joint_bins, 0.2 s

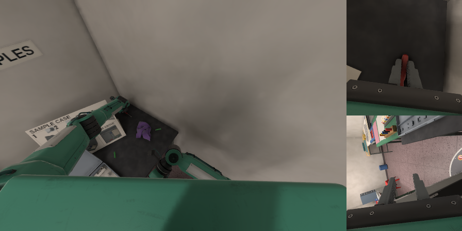R joints 9 12 -60 117 70 -86 18, 166 127 213, -64 58 -50, 46 -23 -86, 36. L joints 55 23 -74 27 44 -46 75, 778 456 19, 34 33 -88, 79 -61 8, 13. Torso joints 817. Base. Camera 130 3 820, 60 1 -80, 2 -100 0

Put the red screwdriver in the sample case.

128 128 128 128 128 128 128 84 128 128 128 128 128 128 128 0 128 128 128 128
